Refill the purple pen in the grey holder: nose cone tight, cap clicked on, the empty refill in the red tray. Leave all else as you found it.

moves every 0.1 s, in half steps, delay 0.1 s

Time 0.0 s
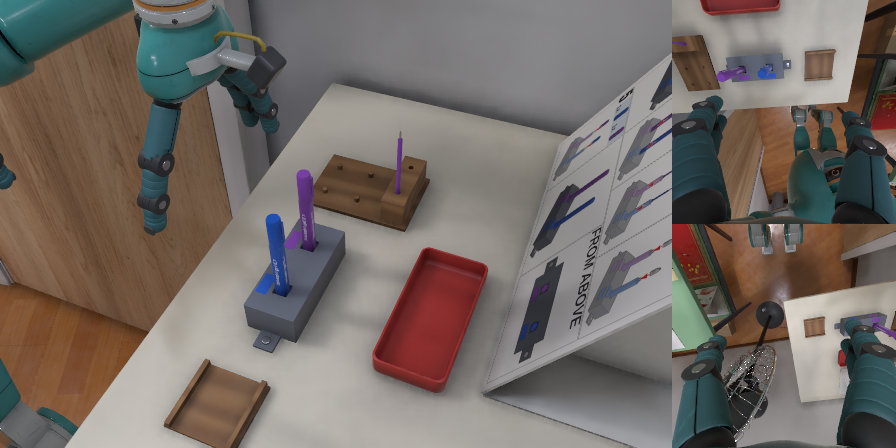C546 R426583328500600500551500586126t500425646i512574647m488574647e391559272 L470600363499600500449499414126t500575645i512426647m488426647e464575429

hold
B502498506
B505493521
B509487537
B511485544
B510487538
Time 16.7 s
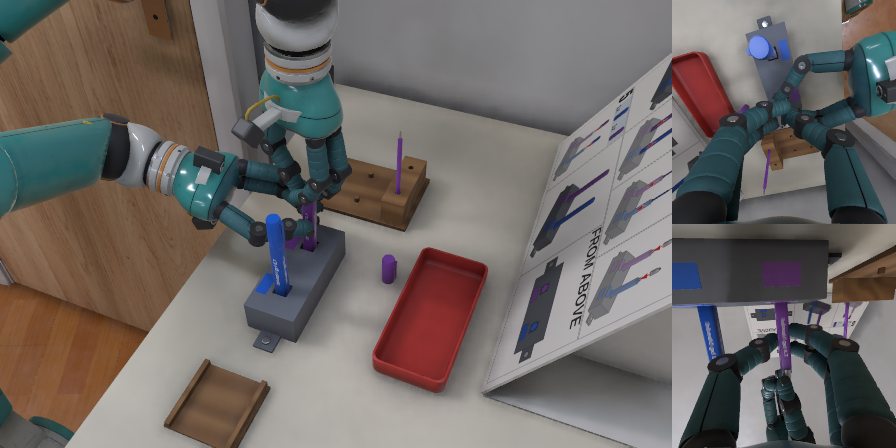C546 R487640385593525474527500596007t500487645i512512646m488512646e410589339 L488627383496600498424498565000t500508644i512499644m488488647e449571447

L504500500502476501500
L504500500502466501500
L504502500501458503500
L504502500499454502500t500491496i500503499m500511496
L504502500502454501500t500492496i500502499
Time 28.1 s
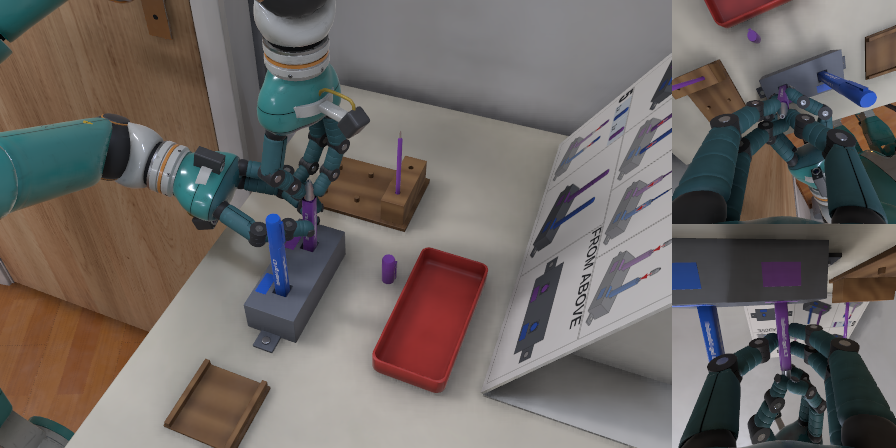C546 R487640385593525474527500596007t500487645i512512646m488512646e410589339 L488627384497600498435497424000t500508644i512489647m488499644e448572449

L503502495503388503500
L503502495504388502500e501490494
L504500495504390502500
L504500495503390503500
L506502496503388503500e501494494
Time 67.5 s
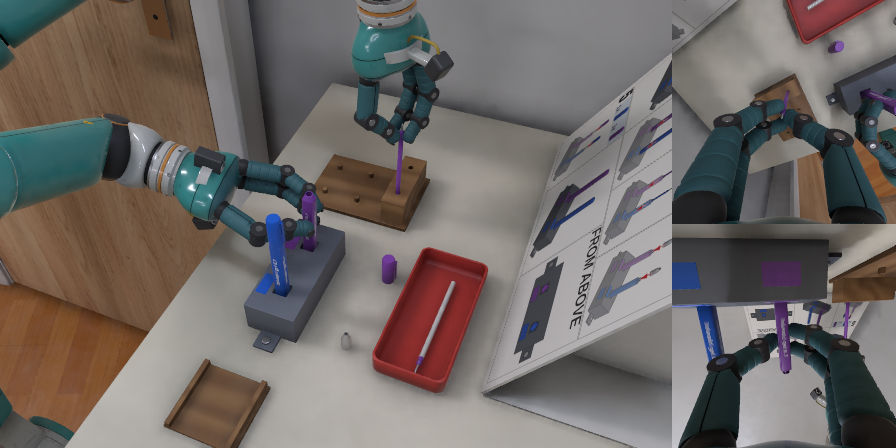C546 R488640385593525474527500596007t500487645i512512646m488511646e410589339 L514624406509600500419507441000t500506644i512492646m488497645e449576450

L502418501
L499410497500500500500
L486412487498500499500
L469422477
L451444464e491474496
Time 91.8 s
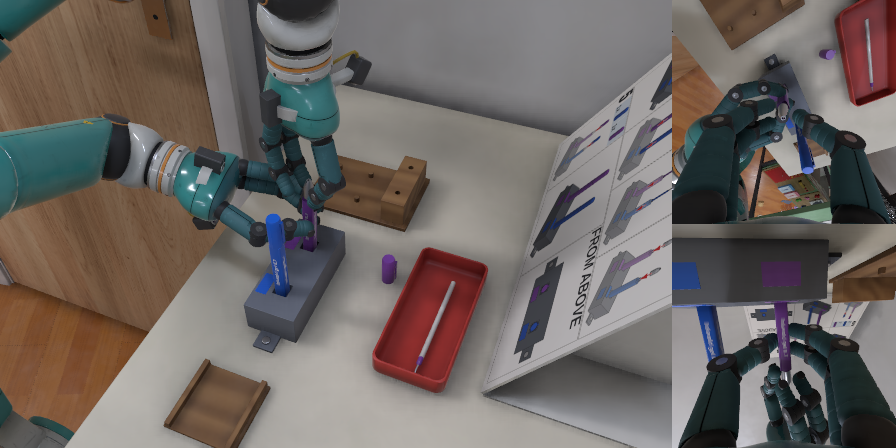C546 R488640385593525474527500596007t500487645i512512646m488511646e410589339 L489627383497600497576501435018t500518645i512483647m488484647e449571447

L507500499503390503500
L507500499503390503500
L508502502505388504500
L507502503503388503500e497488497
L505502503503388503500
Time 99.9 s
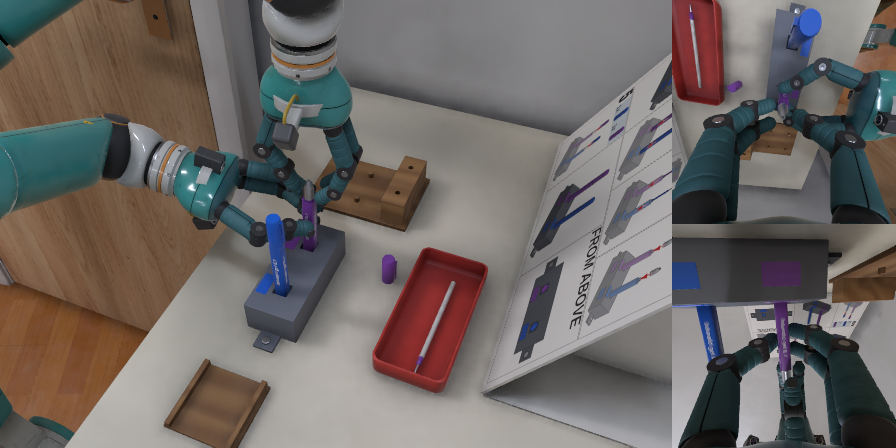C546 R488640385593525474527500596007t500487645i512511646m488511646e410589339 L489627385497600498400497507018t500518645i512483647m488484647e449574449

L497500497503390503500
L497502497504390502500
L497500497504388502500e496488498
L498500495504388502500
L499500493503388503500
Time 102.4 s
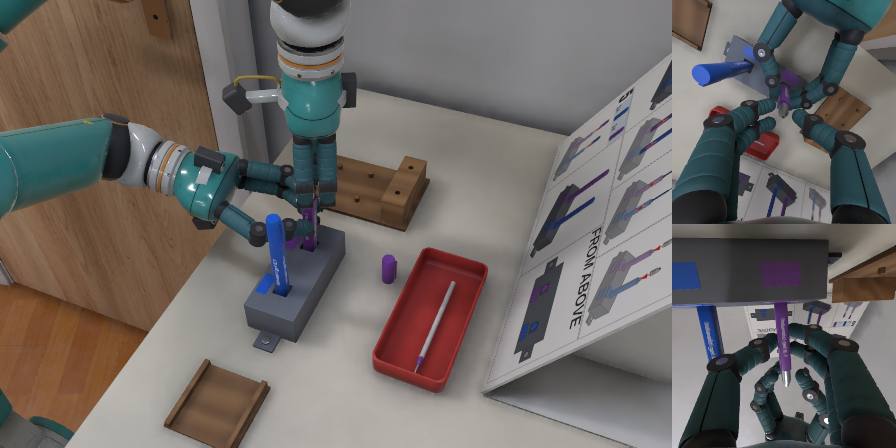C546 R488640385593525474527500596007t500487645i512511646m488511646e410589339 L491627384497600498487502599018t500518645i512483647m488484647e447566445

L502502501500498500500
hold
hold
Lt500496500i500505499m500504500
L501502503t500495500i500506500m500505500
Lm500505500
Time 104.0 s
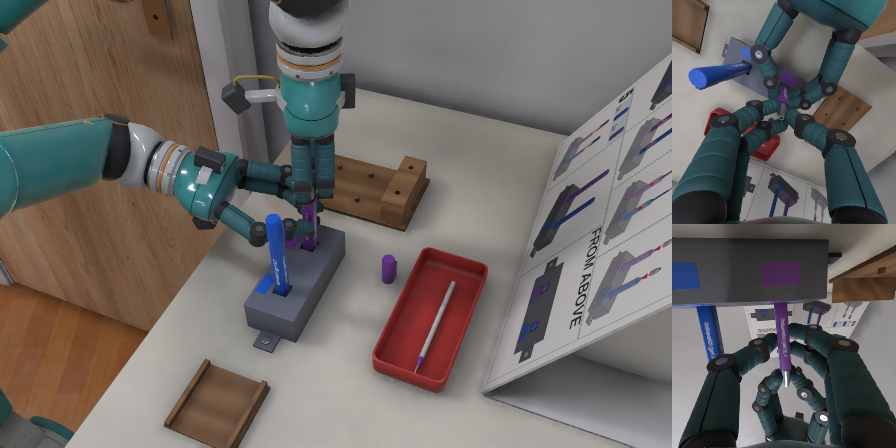C546 R488640385593525474527500596007t500487645i512511646m488511646e410589339 L491627384497600498501502600000t500508645i512488647m488498644e447566446

L503500495496600498500e504502495
L500500496497610497500
L498500495497612497500t500490496
L497500497497612497500
L495500496497614497500e500500500
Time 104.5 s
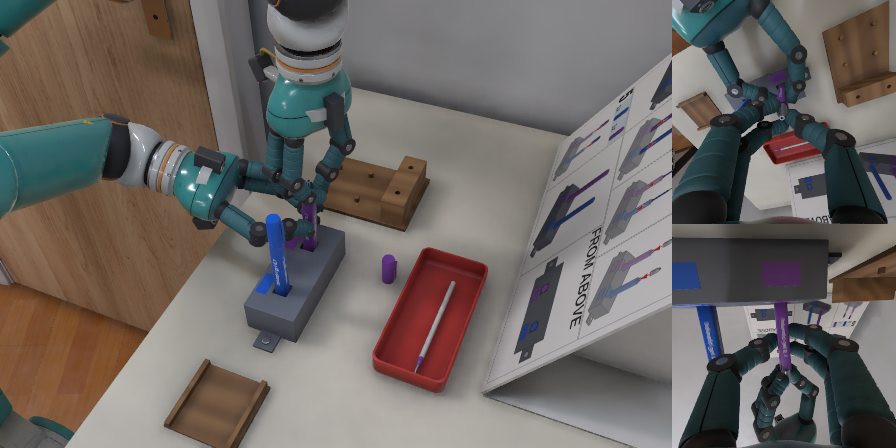C546 R488640385593525474527500596007t500487645i512511646m488511646e410589339 L491627383497600498588503548000t500509645i512488647m488499644e449569446

L495500497499612497500
L495500497498612499500
L496502500496610498500
L495500502496612498500
L494500504497612497500e497502507
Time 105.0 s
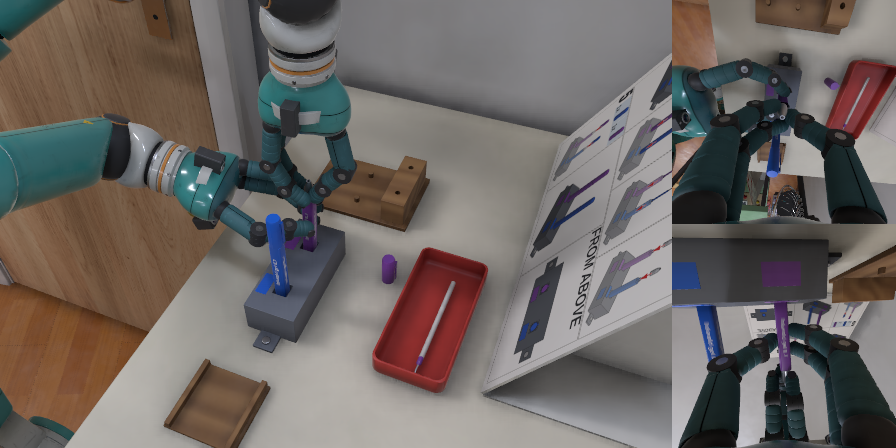C546 R488640385593525474527500596007t500487645i512511646m488511646e410589339 L489627382497600498585501448000t500509645i512489647m488499644e449570446

L496502505497610497500
L496500505497610497500
L497500505496610498500
L499502506496612498500e497504505
L501502507497612497500
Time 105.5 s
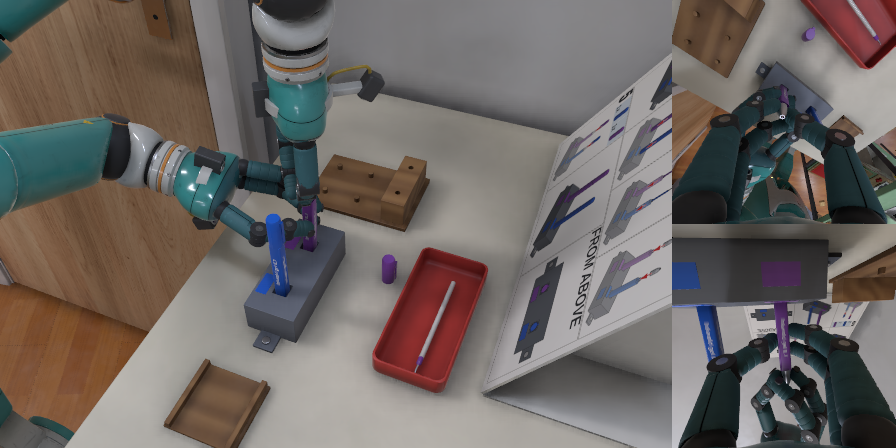C546 R488640385593525474527500596007t500487645i512511646m488511646e410589339 L488627383497600497498497400000t500508645i512489647m488499644e448572448

L501500507497610497500
L503500508498610499500
L504502506496610498500e501506503
L504502506497612497500
L506500505497612497500
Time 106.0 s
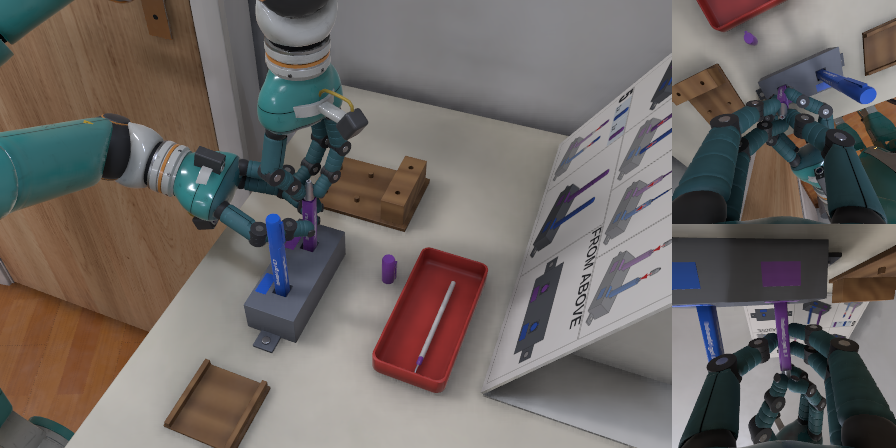C546 R488640385593525474527500596007t500487645i512511646m488511646e410589339 L488627385497600497413496451000t500508645i512488647m488499644e448574449

L507502503496612498500e503504499
Rt500516493i500490496m500489496 L507502503496612498500e501500498
L508500502497608497500e503504497
L506500501499592497500t500490495i500512495m500503499e503504497
L506500501498572499500
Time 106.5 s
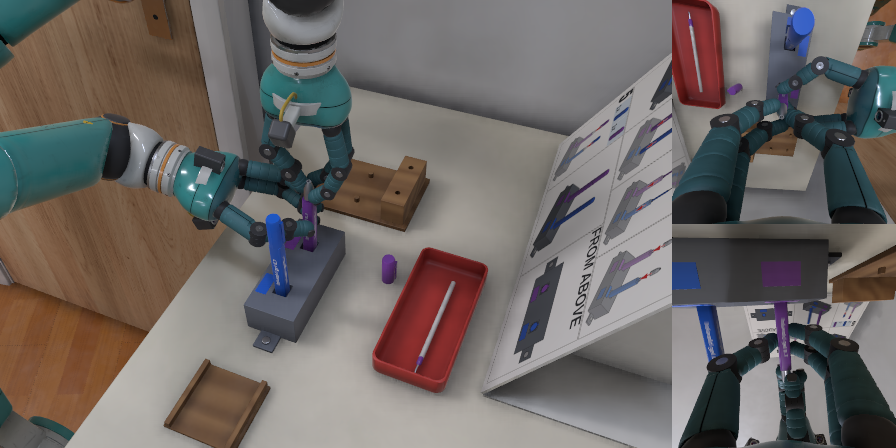C546 R488640385593525474527500596007t500487645i512511646m488511646e410589339 L490627385496600497408498540000t500508645i512488647m488499644e449575449

L504500500498540499500
Lt500493497i500509497m500500501
L502500501500502500500t500496499i500507498m500498501
hold
Lt500496498
Lt500497498i500506498
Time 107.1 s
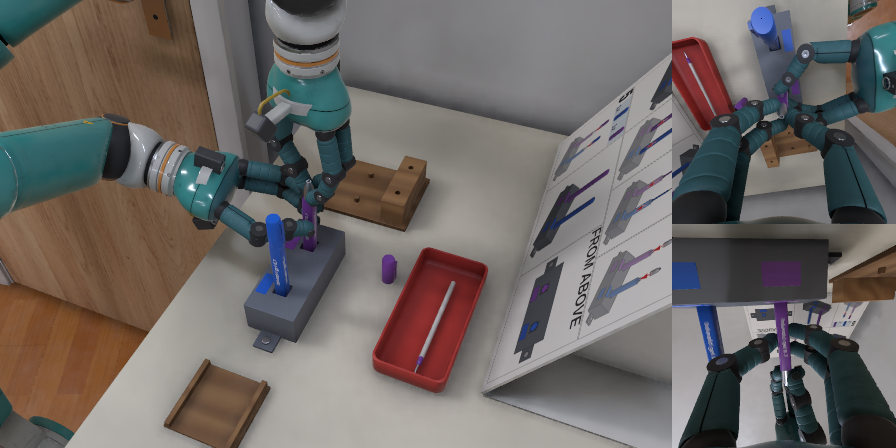C546 R488640385593525474527500596007t500487645i512511646m488511646e410589339 L490627385496600497421499562000t500509645i512488648m488497645e450575449

Lt500499499i500502499
Lt500501500i500499500
Lt500502500i500498500m500498500
Lt500503500i500497500m500496500
Lt500504500i500496500m500495500
Lt500507500i500493499m500489501
Li500497499m500490501
Li500500499m500491501
Lm500495501
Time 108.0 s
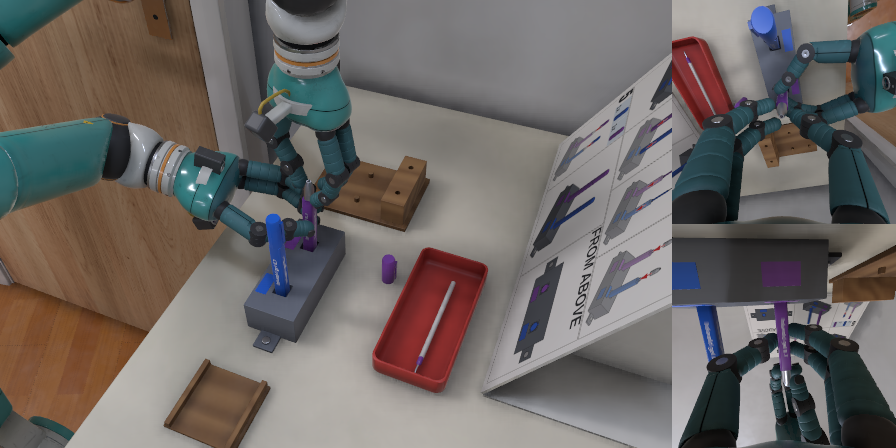C546 R488640385593525474527500596007t500487645i512511646m488511646e410589339 L490627385496600497421499561016t500517645i512481647m488487646e450575449

L502502501500496500500
L500502500500472500500
L500502500502444501500
L497500501503416503500
L496500500503398503500e495490502
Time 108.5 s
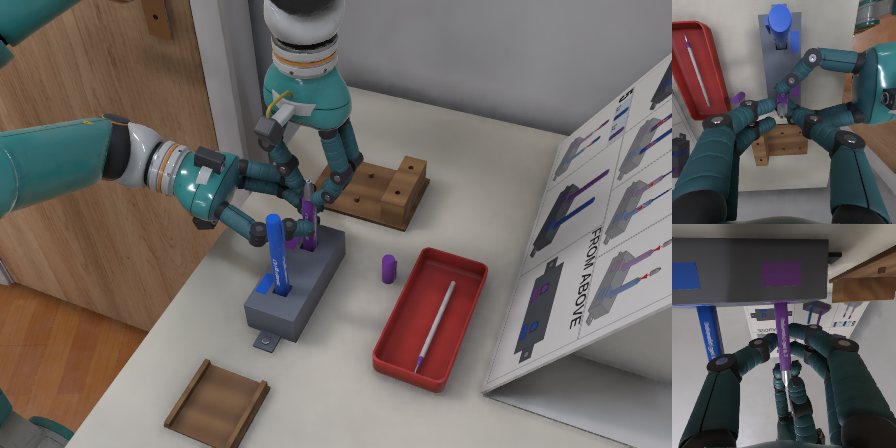C546 R488640385593525474527500596007t500487645i512511646m488511646e410589339 L490627385497600497407498536018t500518645i512483647m488483646e449575449

L496502498504390502500
L497500497504390502500
L495502496503388503500
L497500497501388503500e496490500
L500500496503386503500
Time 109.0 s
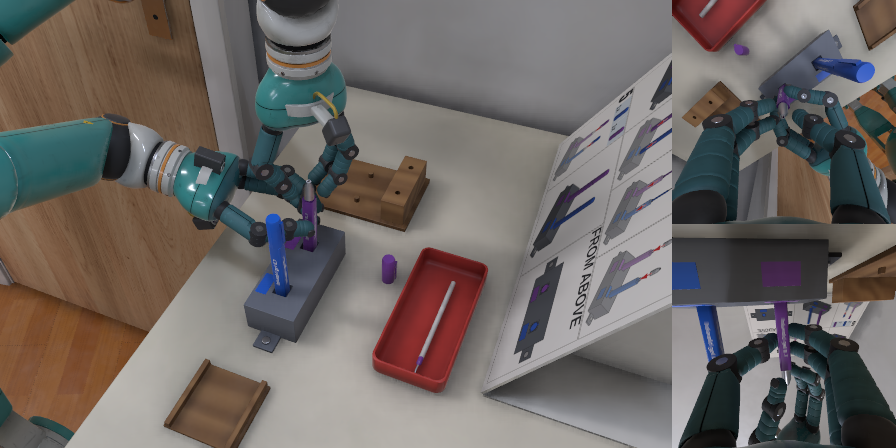C546 R488640385593525474527500596007t500487645i512511646m488511646e410589339 L488627385497600497421496439018t500518645i512483647m488483646e448573449

L500500496503386503500
L501502494503388503500
L503502495503388503500e501492494
L503502495503388503500
L504500495504388502500
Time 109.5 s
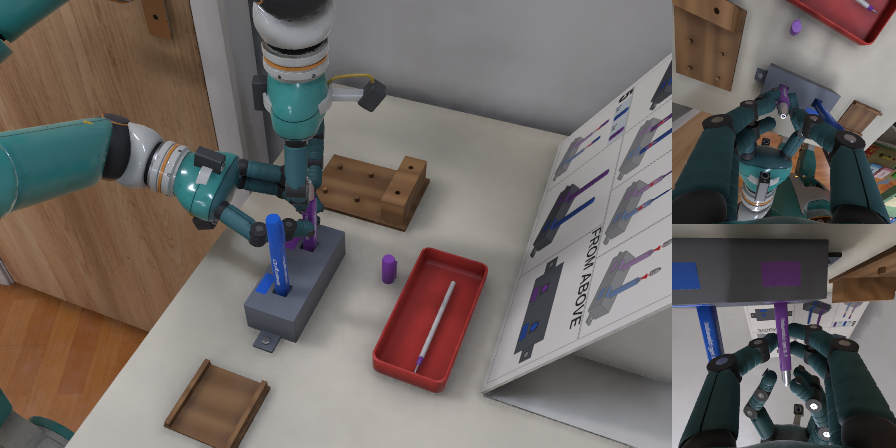C546 R488640385593525474527500596007t500487645i512511646m488511646e410589339 L488627383497600497515497401018t500518645i512483647m488483646e448571448

L506502496505388504500
L508502497503388503500e500488491
L507502499503388503500
L505500498503386503500
L506502501503388503500
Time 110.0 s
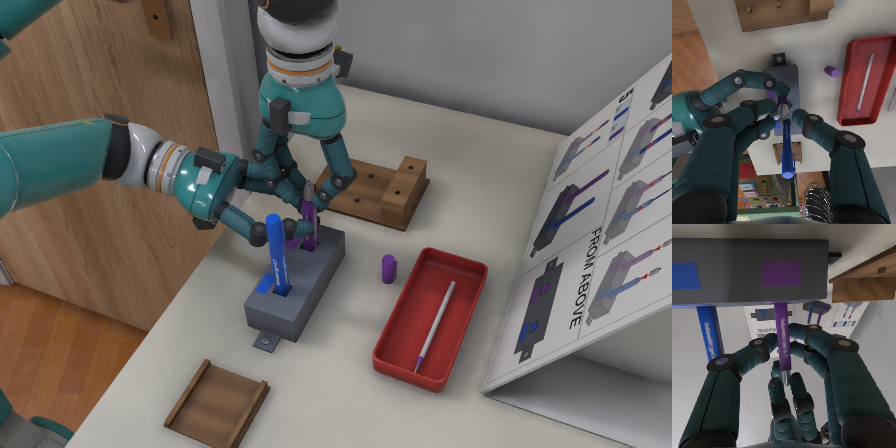C546 R488640385593525474527500596007t500487645i512511646m488511646e410589339 L489627382497600497593502463018t500518645i512483647m488483646e449569446

L508502502503390503500e498488495
L505500503503406503500e497490497
L504500500502428501500
L504502502502460501500
hold
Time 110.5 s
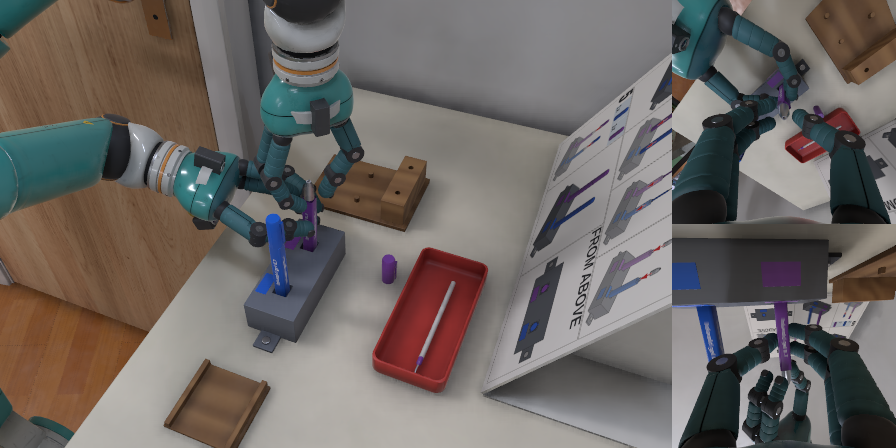C546 R488640385593525474527500596007t500487645i512511646m488511646e410589339 L490627383497600497591504542018t500518645i512483647m488483646e448568446

L502500501500498500500
hold
hold
L504502502t500496500i500504500m500504500
Lt500495500i500505500
Lt500495500i500505500m500505500
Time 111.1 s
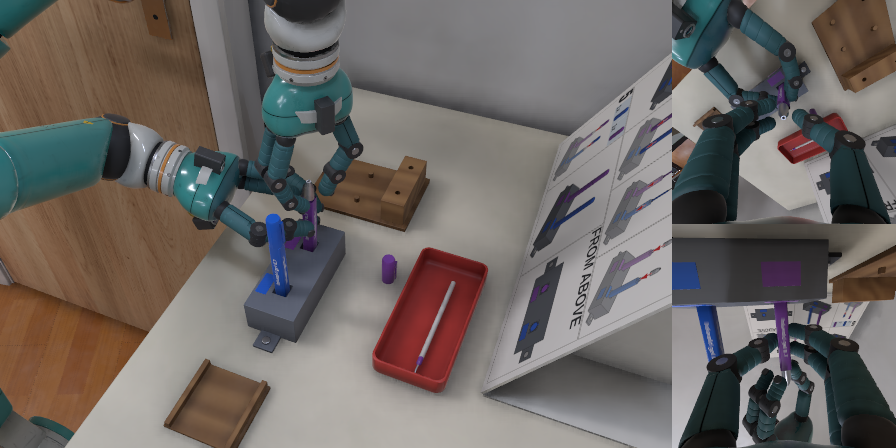C546 R488640385593525474527500596007t500487645i512511646m488511646e410589339 L491627383497600498588504547015t500516645i512484647m488485646e448568446

Lt500495500i500505500m500505500
Lt500495500i500505500m500505500
Lt500495500i500501500m500505500
Lt500499500m500505500
Li500500499m500505500
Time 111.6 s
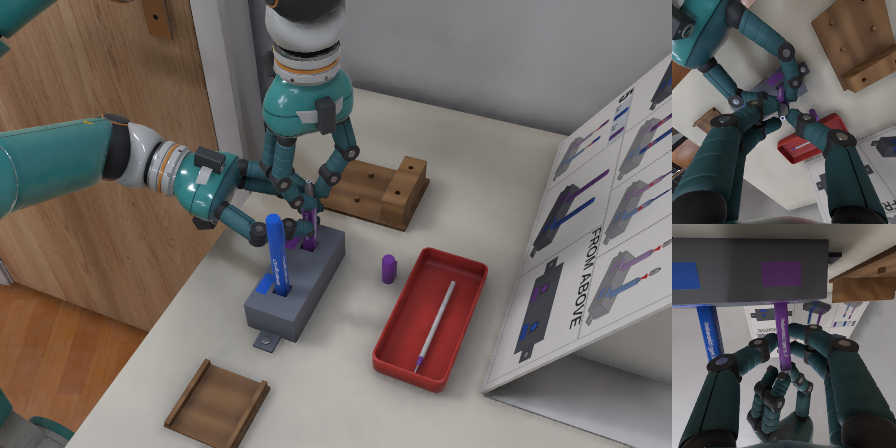C546 R488640385593525474527500596007t500487645i512511646m488511646e410589339 L491627383497600498588504547004t500510646i512488647m488492647e448568446

Lt500495498i500506498m500502499
L503502499500504500500t500489495i500510496m500505497
L501502498498528499500t500484492i500515494m500508495
L499500497498558499500t500484492m500508495
L496500498496586498500t500486493i500515494m500506497
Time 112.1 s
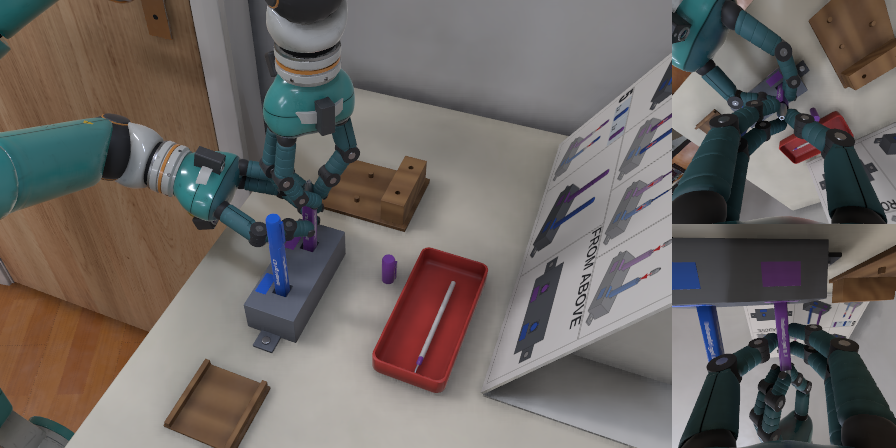C546 R488640385593525474527500596007t500487645i512511646m488511646e410589339 L491628383497600497594503534000t500508645i512488647m488498644e449569446

L496500498496606498500e501504503
L496500500497612497500
L495500502495612496500
L495500502495614497500e497502505
L496500505496616498500
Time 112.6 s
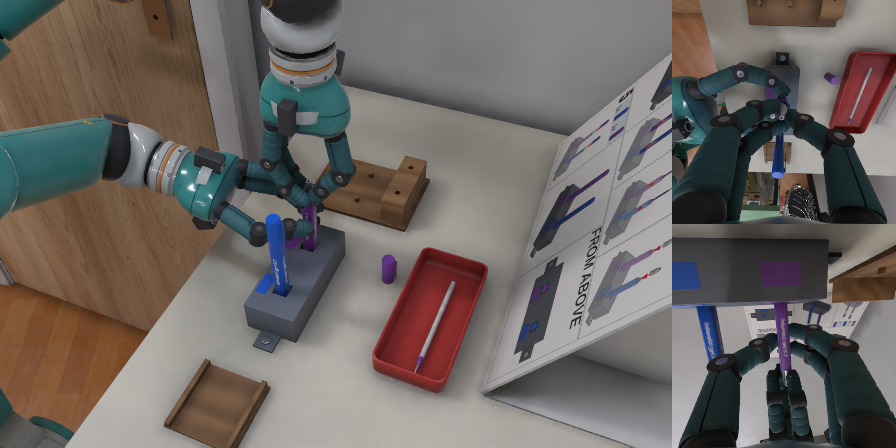C546 R488640385593525474527500596007t500487645i512511646m488511646e410589339 L489627382497600496580500440000t500508645i512488647m488499643e449570447

L497500505497614497500
L499500506495614496500
L498500508495614497500
L500500509496614498500e498502504
L503502508496614498500
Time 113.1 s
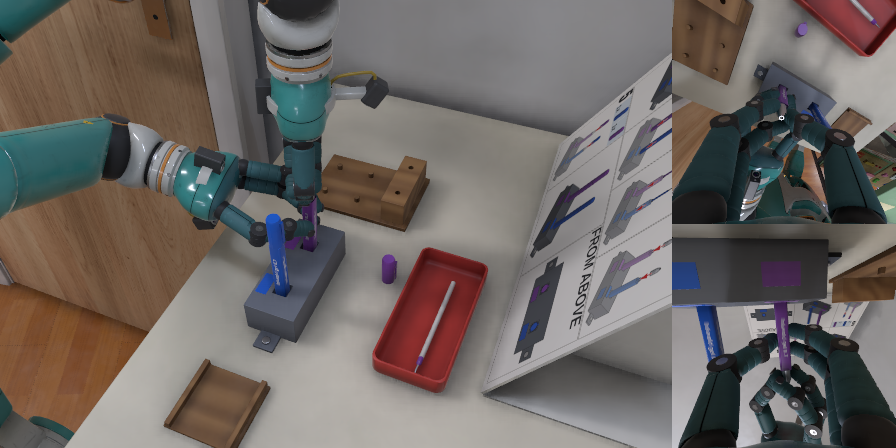C546 R488640385593525474527500596007t500487645i512511646m488511646e410589339 L488627383496600496485496401000t500508645i512488647m488500643e449572448

L503500508495614496500
L505500509495614496500
L506502507497612497500e502506501
L506502505498596499500e501500498
L507502503498574499500
